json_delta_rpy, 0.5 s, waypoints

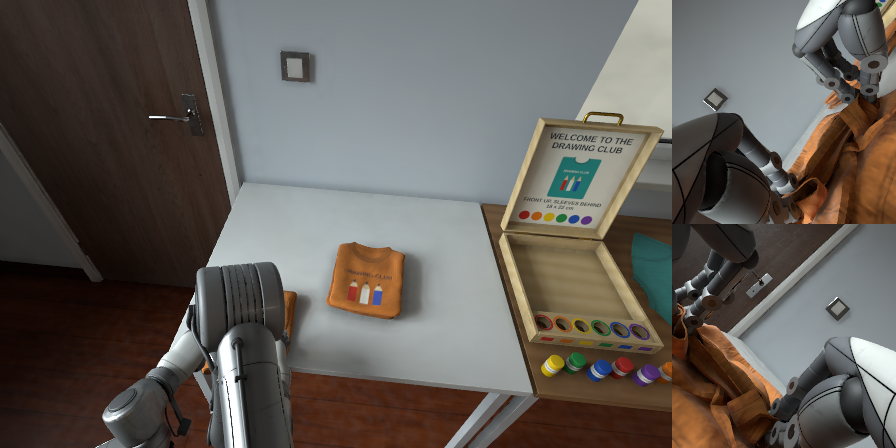R 606 -49 42, 64 2 -76, 73 29 62, 0, tips 17 42 135, 26 55 136, 10 57 138, -11 51 131. L 592 94 43, 64 2 -77, -71 40 -58, 0, tips 17 -44 135, 27 -54 136, 8 -57 136, -11 -52 131. Base. Camera 196 -218 863, 72 7 -70, 13 -99 4

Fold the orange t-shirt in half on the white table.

{"right": {"position": {"x": -8.0, "y": -0.5, "z": -4.0}, "rotation": {"roll": 0.0, "pitch": 5.2, "yaw": 0.0}, "thumb": {"thumb_x": 5.0, "thumb_y": 36.0, "thumb_z": -17.0}, "index": {"index_x": -5.9, "index_y": -19.9, "index_z": -8.6}, "middle": {"middle_x": -3.9, "middle_y": -14.7, "middle_z": -7.7}, "ring": {"ring_x": 0.0, "ring_y": 0.8, "ring_z": -0.2}}, "left": {"position": {"x": -7.3, "y": -0.8, "z": -4.4}, "rotation": {"roll": -0.4, "pitch": 5.0, "yaw": -0.1}, "thumb": {"thumb_x": 3.6, "thumb_y": -31.4, "thumb_z": -15.7}, "index": {"index_x": -6.3, "index_y": 17.4, "index_z": -8.2}, "middle": {"middle_x": -2.1, "middle_y": 12.5, "middle_z": -6.4}}, "base": {"forward": -0.2, "left": 0.0, "turn_left": 0.0}}
